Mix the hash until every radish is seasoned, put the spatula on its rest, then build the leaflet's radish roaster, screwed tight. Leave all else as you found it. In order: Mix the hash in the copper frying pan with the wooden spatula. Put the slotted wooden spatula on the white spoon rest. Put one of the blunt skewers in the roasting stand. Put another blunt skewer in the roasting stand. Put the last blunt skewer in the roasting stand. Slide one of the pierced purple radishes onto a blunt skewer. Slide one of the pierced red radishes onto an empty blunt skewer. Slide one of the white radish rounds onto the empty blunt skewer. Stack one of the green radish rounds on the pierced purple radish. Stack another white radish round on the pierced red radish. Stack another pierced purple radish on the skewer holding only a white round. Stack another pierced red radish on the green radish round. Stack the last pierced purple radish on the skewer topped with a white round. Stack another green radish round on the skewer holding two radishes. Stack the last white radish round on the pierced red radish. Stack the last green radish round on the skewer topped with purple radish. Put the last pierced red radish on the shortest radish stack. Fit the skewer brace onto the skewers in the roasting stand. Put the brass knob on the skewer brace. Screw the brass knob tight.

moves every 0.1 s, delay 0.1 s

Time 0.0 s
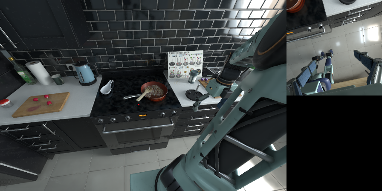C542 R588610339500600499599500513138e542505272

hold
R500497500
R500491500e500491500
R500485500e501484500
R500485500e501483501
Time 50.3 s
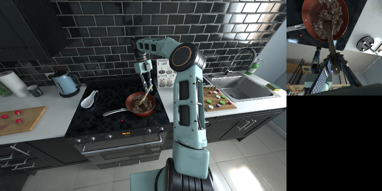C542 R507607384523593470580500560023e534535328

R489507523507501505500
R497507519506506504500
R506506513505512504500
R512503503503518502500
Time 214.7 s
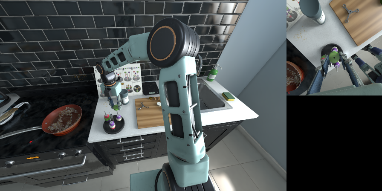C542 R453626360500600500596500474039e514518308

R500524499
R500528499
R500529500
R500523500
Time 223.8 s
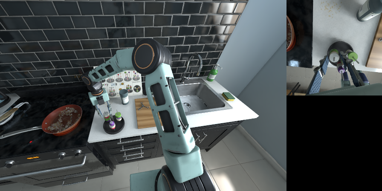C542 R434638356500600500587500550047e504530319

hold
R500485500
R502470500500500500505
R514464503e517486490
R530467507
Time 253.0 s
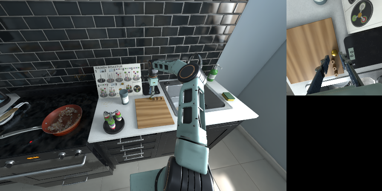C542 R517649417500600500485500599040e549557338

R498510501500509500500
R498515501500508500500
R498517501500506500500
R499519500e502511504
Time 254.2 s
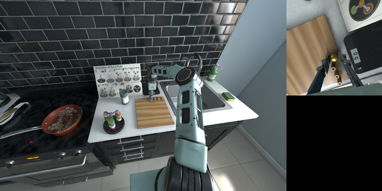C542 R516660418500600500498500600030e548562341

hold
hold
hold
hold
R500485500
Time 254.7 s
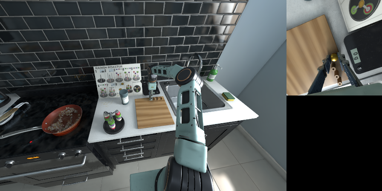C542 R516660418500600500498500600028e548562341

R497470497500498500500
R484463484501489500500
R470465469500480500500
R462467461500475500500
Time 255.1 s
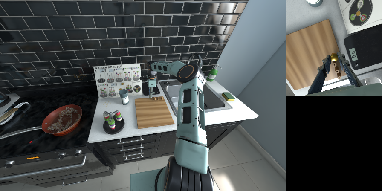C542 R513650415500600500491500600028e549555337

R459470459499474500500e499474484
R458473458499473500500
R458474458498473500500
R458472458499472500500
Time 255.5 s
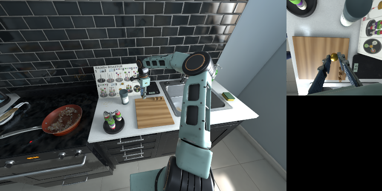C542 R497637398500600501454499589028e548542330

R458473458499473500500
R458474457499472500500
R457477457499472500500e490490494
R459484459499470500500
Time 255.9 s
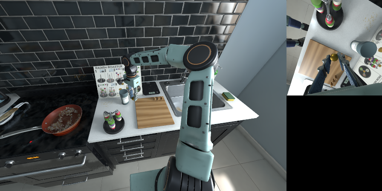C542 R478625380501600501422500563028e543533324

R460492461499468501500
R461498461499467501500
R462501461499467500500
R465502464499470500500
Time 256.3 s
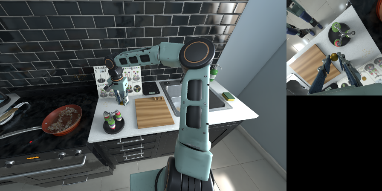C542 R461621363500600501402500521028e538532324

R469502469500475500500
R476501477500484501500e487506506
R484501484
R492501491
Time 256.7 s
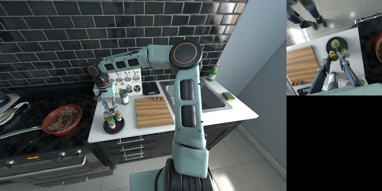C542 R447621350501600501401501484028e531534327

R498500497500500500500
hold
hold
hold
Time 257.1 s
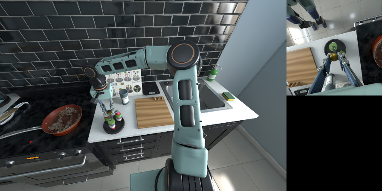C542 R445622347500600500401500483028e529534327

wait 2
R498502506
R497504511
R497506511
R497506508
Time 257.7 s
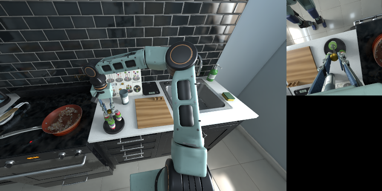C542 R445622350500600500401500483028e528535328

R499504503
R500502501
R500500500
hold
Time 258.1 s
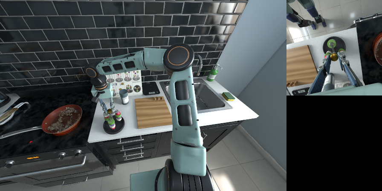C542 R444624352500600500401500483028e527537329

hold
R500502500
R500504500
R500506500
R500506500
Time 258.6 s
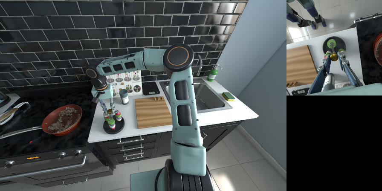C542 R444625352500600500401500483028e527537330

R500506500
R500505501
R500500500
hold
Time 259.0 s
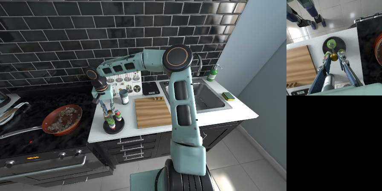C542 R444627352500600500401500483028e527538330

hold
hold
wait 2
R500500501500524500500
R500500501500548500500
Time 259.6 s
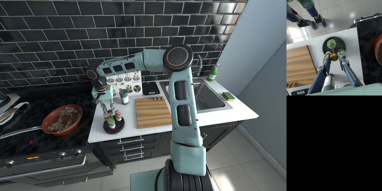C542 R444626352500600500401500483028e527537330

R500500501500557500500e491484486
R500501501500559500500
R500501501500558500500
R500501501500557500500
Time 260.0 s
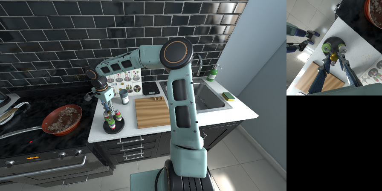C542 R444627352500600500419500559028e523530324

R500501501500558500500e489488486
R500501501500558500500
R500501501500558500500
R499501501500558500500
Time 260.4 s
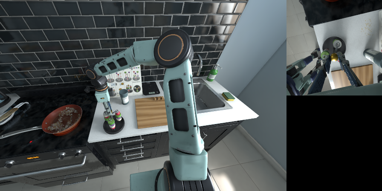C542 R444627352500600500492500600028e518524317

R499501501499557500500
R499502501499558500500e490494489
R499502501500558500500
R499502501500559500500
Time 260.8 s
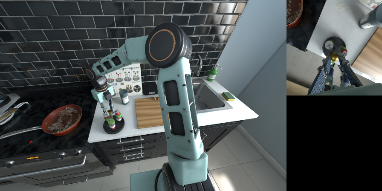C542 R444627352500600500571500571028e513520311

R499501501500558501500
R499501501500559501500
R499501501500559501500e491496492
R499501501500558501500
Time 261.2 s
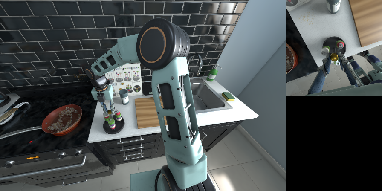C542 R444627352500600500600500491028e508518306

R499501502500558501500
R499501501500558501500
R499501502500558501500
R499501502500558500500
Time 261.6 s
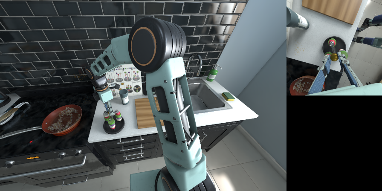C542 R444627352500600500557500418028e504516302

R499501502500558500500
R499501502500554500500
R499501502500533500500
R499501502500512500500
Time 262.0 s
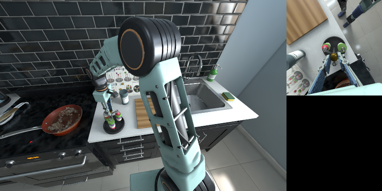C542 R444627352500600500476500403028e500516298

hold
hold
R500500501500500500500
hold
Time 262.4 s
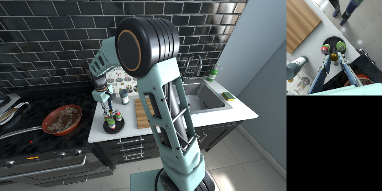C542 R444627352500600500465500406028e499515297

hold
hold
R500500500500500500500
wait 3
R500500500500500500510
hold
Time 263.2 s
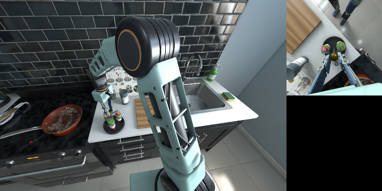C542 R444627352500600500464500407028e499515297

hold
hold
R500500500500499500500
R500501500500484500500
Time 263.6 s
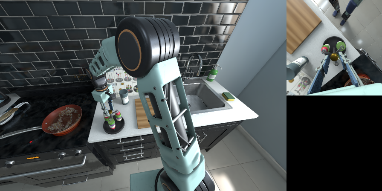C542 R444627352500600500464500407039e499515297

R499501501500460500500
R499501501500446500500
R500500501500443500500
R500500500500442500500
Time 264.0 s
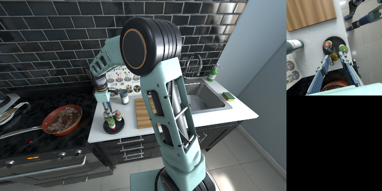C542 R444627352500600500523500403039e501516299

R500500500500442500500
R500500500501441500500e512503511
R500500500501441500500
R501500500500443500500
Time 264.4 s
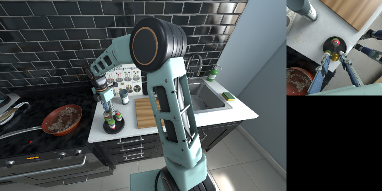C542 R444627352500600501589500455039e505517303

R500500499500442500500
R500500500500442500500
R500500500500441499500
R500500500500442500500e512507514
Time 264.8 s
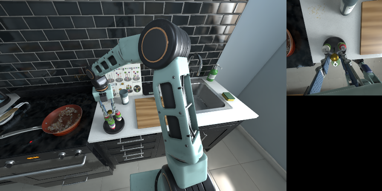C542 R444627352500600500592500540039e509518307

R500500500500442500500
R501500500500442500500
R500500500500443500500
R500500500501443500500e512510515
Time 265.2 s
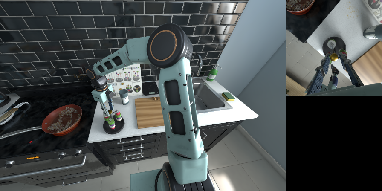C542 R444627352500600500528500596039e514521313

R500500500501442500500
R501500500500441500500
R500500500500441500500
R500501500500442500500
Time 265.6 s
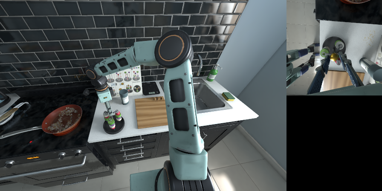C542 R444627352500600500445500583039e520526319

R500501499500442500500e511517518
R500500500500441500500
R500500500500442500477
R500500500500457500500
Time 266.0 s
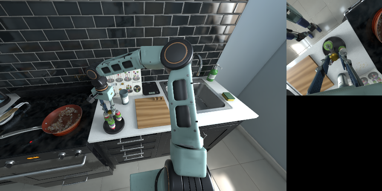C542 R444627352500600500401500511039e524533326

R500500500500481500500
hold
hold
R500500500500516500500
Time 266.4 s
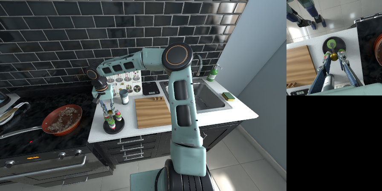C542 R444627352500600500401500483029e526536328

R500500500500539500500e495490491
R500500500500553500500
R500500500500557500500
R500501500500557500500
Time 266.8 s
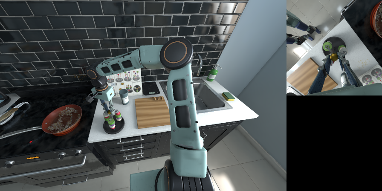C542 R444627352500600500409500541028e524532325

R500501500500558500500e489487486
R499501500500558499500
R499501500500559500500
R499501501500558500500
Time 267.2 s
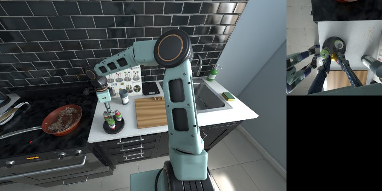C542 R444627352500600500473500596028e519525318

R499501501499557500500
R499501501499558500500e489493489
R499501501500558500500
R499501501500559500500
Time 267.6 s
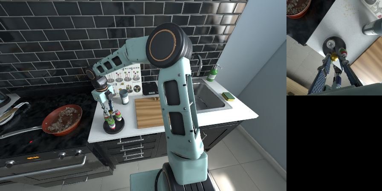C542 R444627352500600500556500583028e514521312

R499501501500558500500
R499501502500557500500
R499501502499558501500e492497492
R499501502500559501500
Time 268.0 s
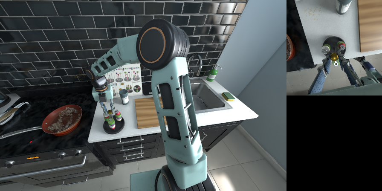C542 R444627352501600500599499511028e508518307

R499501502500559500500
R499501502500558500500
R499501502500558500500
R499501502500558500500
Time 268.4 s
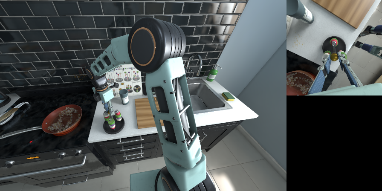C542 R444627352500600500572500430028e504517302

R499501502500558500500e493498493
R499501502500558500500
R499501501500557500500
R499501501500543500500
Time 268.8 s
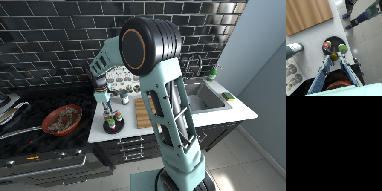C542 R444627352500600500493500400028e500516299

R499501501500520500500
hold
hold
R499501501500499500510
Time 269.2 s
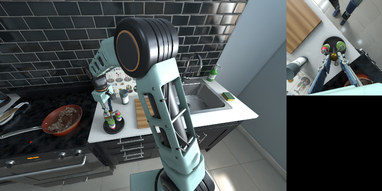C542 R444627352500600500465500406028e499516297

hold
hold
hold
R501500500500494500500
